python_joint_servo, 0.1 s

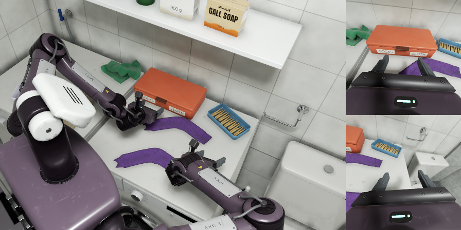R joints 91 28 -115 114 -42 -71 -50, 553 -48 140, 89 5 -46, 22 -92 33, 80. L joints 104 56 -143 117 -9 -68 -45, 560 309 107, 83 32 -46, 36 -93 0, 80. Torso joints 773. Base. Camera -32 -420 1118, 47 47 -75, 75 -66 5
right.servo_j([1.582, 0.494, -2.013, 1.995, -0.727, -1.231, -0.867])
right.gripper.move(0.080)
left.servo_j([1.809, 0.974, -2.499, 2.038, -0.162, -1.180, -0.779])
left.gripper.move(0.080)
torso.move(0.773)
base.move(0.000, 0.000, 0.000)

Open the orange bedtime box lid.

right.servo_j([1.580, 0.493, -2.016, 1.995, -0.725, -1.233, -0.869])
left.servo_j([1.710, 0.881, -2.548, 1.856, 0.125, -1.146, -0.922])
torso.move(0.775)
